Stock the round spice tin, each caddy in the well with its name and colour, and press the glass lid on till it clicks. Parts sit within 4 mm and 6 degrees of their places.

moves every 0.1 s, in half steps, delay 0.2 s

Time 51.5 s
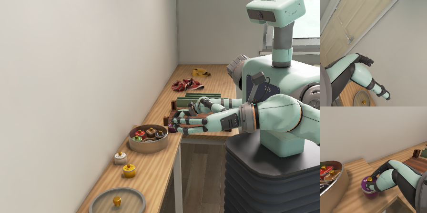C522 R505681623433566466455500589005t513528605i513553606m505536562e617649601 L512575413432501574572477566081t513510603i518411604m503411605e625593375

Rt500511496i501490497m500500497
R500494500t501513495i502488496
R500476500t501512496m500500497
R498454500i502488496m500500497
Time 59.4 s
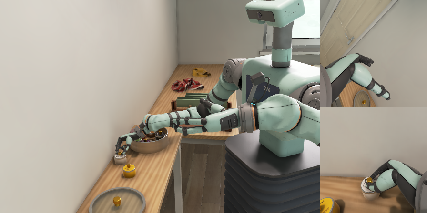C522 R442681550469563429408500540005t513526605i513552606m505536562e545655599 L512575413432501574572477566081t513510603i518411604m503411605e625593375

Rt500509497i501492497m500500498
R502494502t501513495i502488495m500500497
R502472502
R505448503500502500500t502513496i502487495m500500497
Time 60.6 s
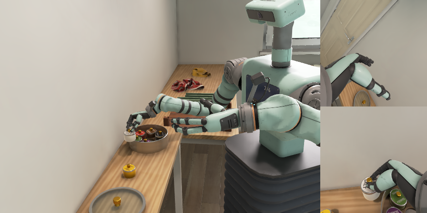C522 R455659567454563438420500560003t513528604i513550605m506536555e557655606 L512575413432501574572477566081t513510603i518411604m503411605e625593375

R561504573500524500500i502487495m500501499e577498509
R553508564500524500500
R541514550500522500500
R528518534500518500500
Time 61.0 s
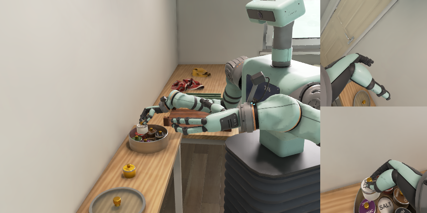C522 R468660584443563447432500573003t513528604i513550605m506537553e575655610 L512575413432501574572477566081t513510603i518411604m503411605e625593375

R515512518500512500500
hold
hold
hold
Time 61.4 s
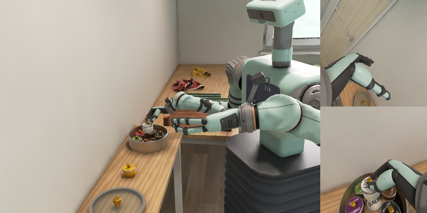C522 R473663591437563454441500581003t513528604i513550605m506537553e584657606 L512575413432501574572477566081t513510603i518411604m503411605e625593375

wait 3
R500498500
hold
hold
R504520499
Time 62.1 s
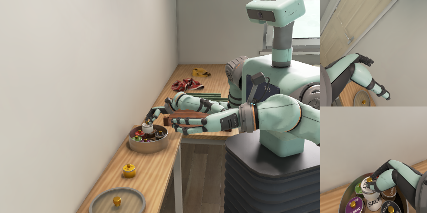C522 R473663591437563454441500581003t513528604i513550605m506537553e584658606 L512575413432501574572477566081t513510603i518411604m503411605e625593375

R506542501
R504550501
R502550502
R502542500e507504493
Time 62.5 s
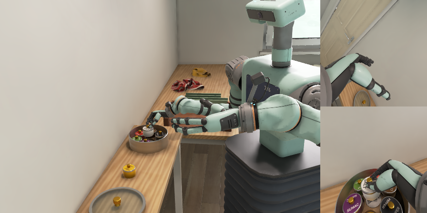C522 R473669591437563454441500581003t513528604i513550605m506537553e586659604 L512575413432501574572477566081t513510603i518411604m503411605e625593375

R500530500
R500522502
R502514502
hold
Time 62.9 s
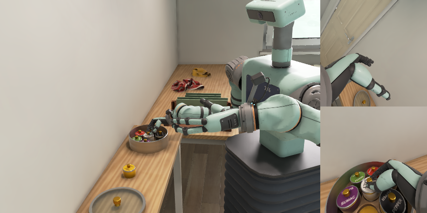C522 R473678591437563454441500581003t513528604i513550605m506537553e587660602 L512575413432501574572477566081t513510603i518411604m503411605e625593375

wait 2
Rt501506498i501494498
Rt501500500i500499500
Rt500499500i500501500
R500496500t500499500i500501500
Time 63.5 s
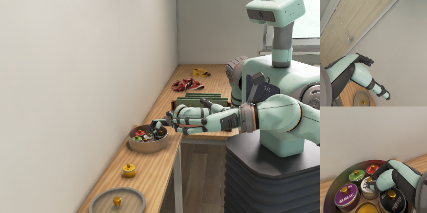C522 R473680591437563454441500581003t513528604i513550605m506537553e588660601 L512575413432501574572477566081t513510603i518411604m503411605e625593375

R500494502t500498500i500502500
R500490502t500498500i500503500
R502474498500498500500t500494500i500507500m500500502
R498456490502496500500t500495500m500499506
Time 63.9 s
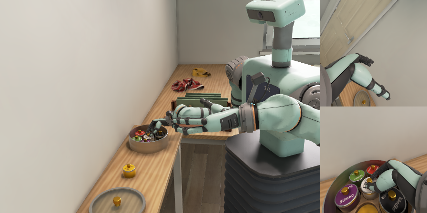C522 R473679591437563454441500581007t513526605i513552606m506537553e588660601 L512575413432501574572477566081t513510603i518411604m503411605e625593375

R487456462502490498500m500500505
R478464431502484498500m500500505
R473476413502482498500m500500504
R472486403504480497500m500500502e444510483
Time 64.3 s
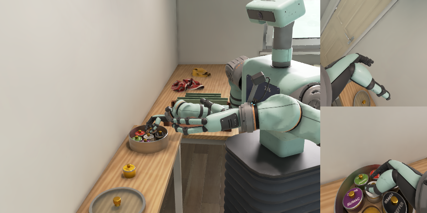C522 R472672587440564452438500578015t512520605i513558606m506537558e584660603 L512575413432501574572477566081t513510603i518411604m503411605e625593375

R471490401504478497500m500500502
R471492401502478498500
R472496403502478498500
R472498403504476497500
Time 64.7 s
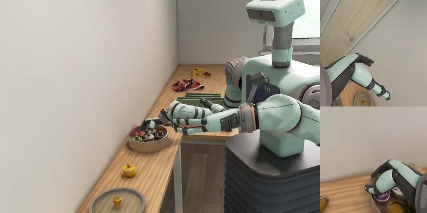C522 R466669566449566446427499568015t512520605i513559606m506537561e572662598 L512575413432501574572477566081t513510603i518411604m503411605e625593375

R472498403504476497500
R472500405502478498500e438496472
R474504417502478498500
R478508431504480497500
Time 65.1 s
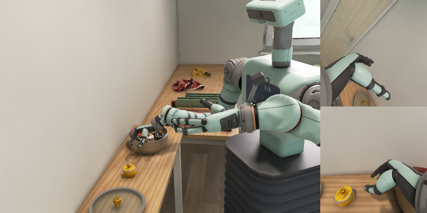C522 R460669543460569439416499554015t512520605i513559606m506537562e559664590 L512575413432501574572477566081t513510603i518411604m503411605e625593375

R485512448502482498500
R490516463502484500500
R495510483502490500500
hold
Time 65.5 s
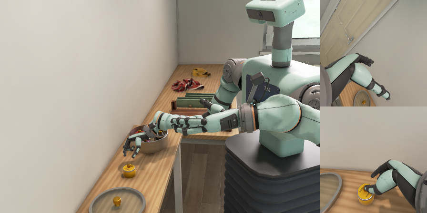C522 R455672527471571435409500541015t512520605i513559606m506537562e548662585 L512575413432501574572477566081t513510603i518411604m503411605e625593375

hold
hold
hold
hold
R500510502
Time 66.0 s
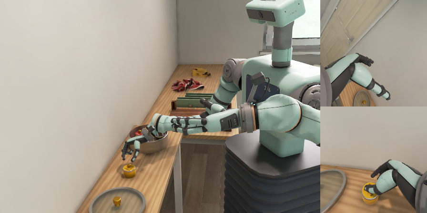C522 R454674524474571435407500537015t512520605i513559606m506537562e546662585 L512575413432501574572477566081t513510603i518411604m503411605e625593375

R501524504
R503526504
R502522502
R502514502498500500500
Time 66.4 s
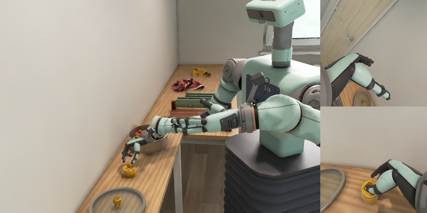C522 R454677524474571435407500537015t512520605i513559606m506537562e547662585 L512575413432501574572477566081t513510603i518411604m503411605e625593375

R502506502
hold
hold
R500498502
